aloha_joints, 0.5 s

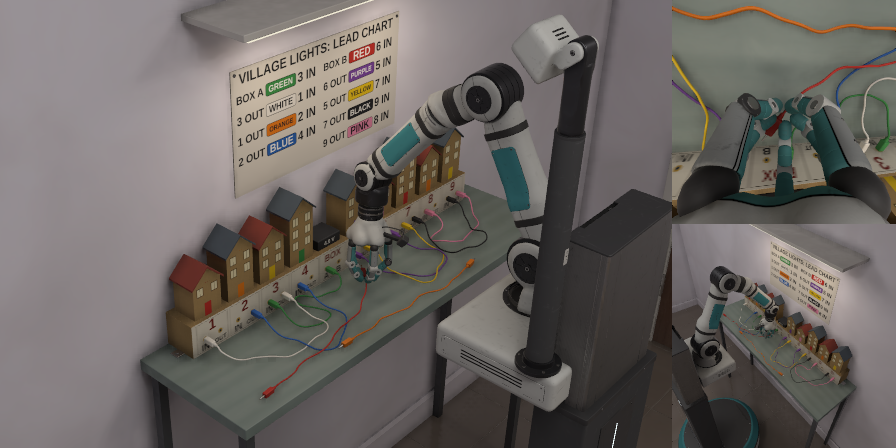R joints -2 20 120 11 44 -44, 492 49 920, -6 12 -99, 79 62 3, 17, tips 0 -17 147, 15 -5 146, 9 13 147, -9 15 147, -16 -7 147. Torso joints 667. Base. Camera -800 1597 2229, 58 -64 -50, -74 -67 1
[-0.038, 0.343, 2.096, 0.185, 0.768, -0.768, 0.11, 0.000, -0.017, 0.147, 0.015, -0.005, 0.146, 0.009, 0.013, 0.147, -0.009, 0.015, 0.147, -0.016, -0.007, 0.147, 0.667, 0.000, 0.000, 0.000]

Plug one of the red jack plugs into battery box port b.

[-0.048, 0.418, 2.032, 0.011, 0.673, -1.191, 0.09, 0.000, -0.017, 0.147, 0.015, -0.005, 0.147, 0.009, 0.014, 0.147, -0.012, 0.002, 0.143, -0.010, 0.005, 0.142, 0.667, 0.000, 0.000, 0.000]
